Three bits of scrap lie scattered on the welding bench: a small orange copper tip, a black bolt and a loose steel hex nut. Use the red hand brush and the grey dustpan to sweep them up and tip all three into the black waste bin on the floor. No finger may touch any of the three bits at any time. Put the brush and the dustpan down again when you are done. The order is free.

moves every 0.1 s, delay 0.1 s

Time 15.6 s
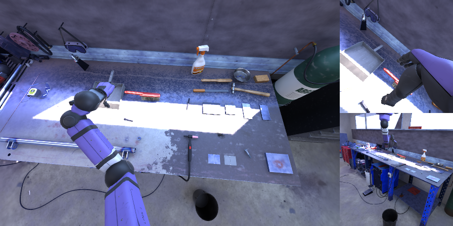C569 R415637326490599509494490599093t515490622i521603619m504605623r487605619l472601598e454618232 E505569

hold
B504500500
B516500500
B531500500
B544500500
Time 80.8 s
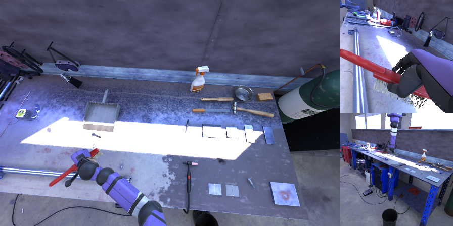C569 R368682239460589480435488575030t515520622i522565623m504565622r488564619l472593603e481643190 E505569

hold
R500499499
hold
hold
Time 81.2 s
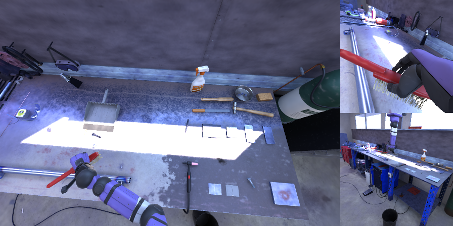C569 R368681236459589483439487578030t515520622i522565623m504565622r488564619l472593603e482643188 E505569

R494501498499501500500i498475491m501486494
R486503495498503500500
R476505490497505500500
R469507485496507500500
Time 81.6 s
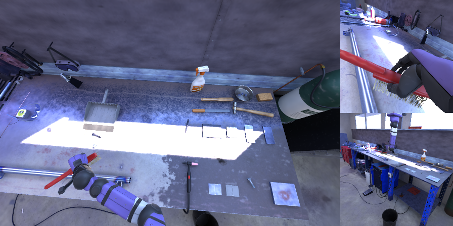C569 R364682235458589482441489580030t515519622i524564623m504564622r488565619l472593603e480643188 E505569

R462507478496508500500t504544481
R460507472496509499500
R463506465497510499500
R467504461498511499500
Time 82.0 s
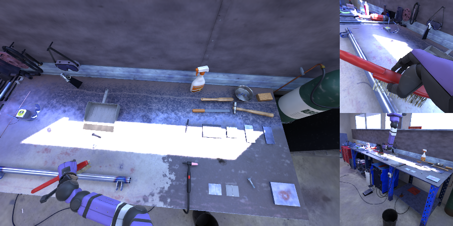C569 R348686225457588482452494587030t515519622i525564623m504564622r488565619l472593603e467639188 E505569

R473502456500511498500
R477499454501511498500
R484496450501510499500t505544481i495475491
R490493450502510499500
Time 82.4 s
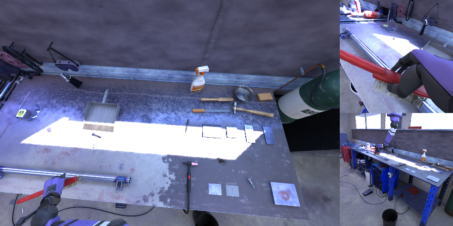C569 R337686206456589488467496594030t515519622i524564623m504564622r488565619l472593603e451633180 E505569

R497491449503510499500i498476492
R501488450504509499500i504478494r501496499
R506487455504507499500
R507487462504506500500i501476492
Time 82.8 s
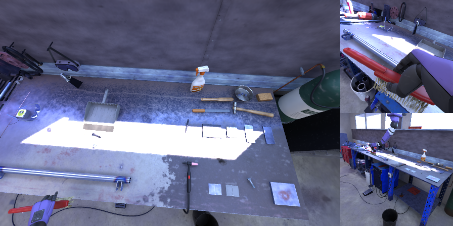C569 R336682185455589499480491598030t517520622i519566623m504564622r488562619l472593603e440625165 E505569

R507490473503505500500
R505493483502503500500
R502496493
Rt502543481
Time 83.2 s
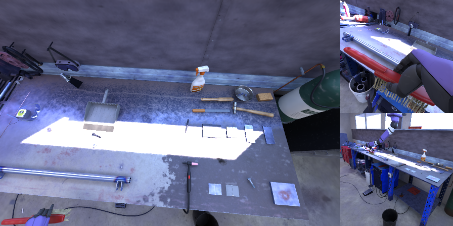C569 R339678174455589505486487598030t517520622i517565623m504564622r489562619l472593603e437619156 E505569

R500499500500500499500
hold
hold
Rt501543481r500497499 B501500500
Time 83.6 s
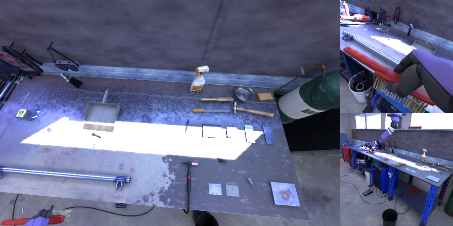C569 R339678174456589505486487598030t517520622i517565623m504564622r489562619l472593603e437618155 E505569

B506500500
B516500500
B528500500
B539500500
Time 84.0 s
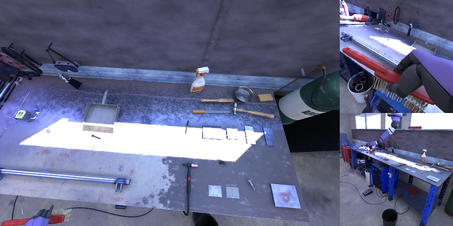C569 R339678174456589505485487598030t516520622i517565623m504564622r488562619l472593603e437618154 E505569

B548501500
B556501500
R499499501 B561500500
Rt501543481 B565500500
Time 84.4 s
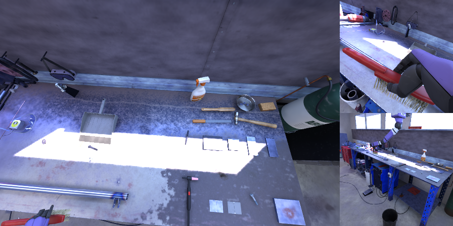C569 R339678174456589505486487598030t516520622i517565623m504564622r488562619l472593603e436618152 E505569

B567500500
B566500500
B563501500
B558501500
